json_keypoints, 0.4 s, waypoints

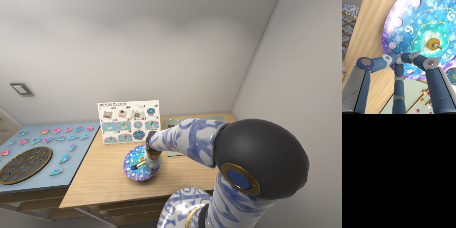R 322 216 107, 12 17 -98, 99 -1 12, 10, tips 0 -12 146, 11 7 146, -12 7 146. Base. Camera 24 143 705, 77 -8 -64, -10 -99 0
{"arm": {"points": [308.4, 195.5, 224.8, 307.5, 216.1, 105.7, 337.2, 216.0, 109.1], "thumb": [0.0, -12.2, 145.9], "index": [11.0, 6.7, 145.9], "middle": [-11.8, 7.0, 145.7]}, "base": [0.0, 0.0, 0.000]}

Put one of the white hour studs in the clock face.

{"arm": {"points": [295.4, 206.2, 216.5, 298.3, 227.8, 98.1, 318.2, 227.7, 100.3], "thumb": [0.0, -2.3, 141.0], "index": [-1.8, -0.3, 138.1], "middle": [0.2, 0.0, 138.7]}, "base": [0.0, 0.1, 0.000]}
